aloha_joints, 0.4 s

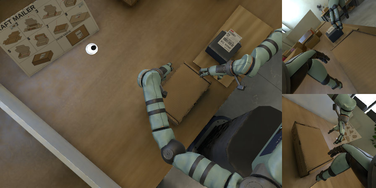R joints 48 53 -55 132 58 -87 78, 408 -96 151, 5 3 -100, 86 50 5, 67, tips 13 1 106, 18 80 106, 4 80 106. L joints 66 24 -45 58 111 -85 -29, 565 28 126, -5 0 -100, -5 100 0, 70, tips 13 2 105, 17 -81 106, 3 -81 105. Torso joints 256. Base. Camera 417 379 1422, 13 -17 -98, -77 -64 0
[1.159, 0.412, -0.785, 1.008, 1.943, -1.478, -0.504, 0.87, 0.013, 0.002, 0.105, 0.017, -0.081, 0.106, 0.003, -0.081, 0.105, 0.834, 0.924, -0.968, 2.307, 1.008, -1.510, 1.370, 0.83, 0.013, 0.001, 0.106, 0.018, 0.080, 0.106, 0.004, 0.080, 0.106, 0.256, 0.000, 0.000, 0.000]

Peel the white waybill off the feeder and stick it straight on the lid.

[1.160, 0.409, -0.785, 1.002, 1.945, -1.479, -0.506, 0.87, 0.013, 0.002, 0.105, 0.017, -0.081, 0.106, 0.003, -0.081, 0.105, 0.591, 1.318, -0.802, 2.364, 0.873, -0.831, 0.917, 0.75, 0.013, 0.003, 0.104, 0.018, 0.077, 0.105, 0.004, 0.073, 0.105, 0.256, 0.000, 0.000, 0.000]
